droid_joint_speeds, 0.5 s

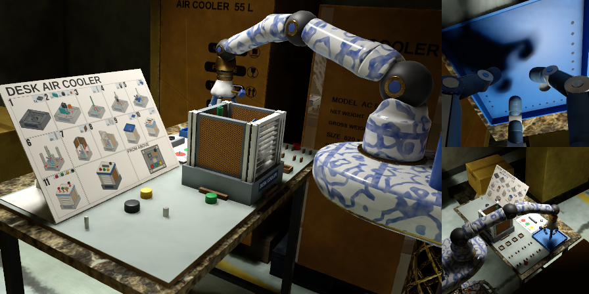R joints 19 66 1 47 0 67 -64, 664 -198 74, 1 1 -100, 70 71 2, 40, tips 0 -28 146, 24 14 146, -24 14 147. Torso joints 540. Base. Camera -36 998 437, 48 -82 -32, -85 -52 6

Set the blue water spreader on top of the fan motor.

[0.00, 0.04, 0.00, -0.02, 0.00, -0.02, 0.00, 0.72, 0.000, -0.002, 0.000, 0.000, 0.000, 0.000, 0.000, 0.000, 0.000, 0.000, 0.000, 0.000, 0.000]
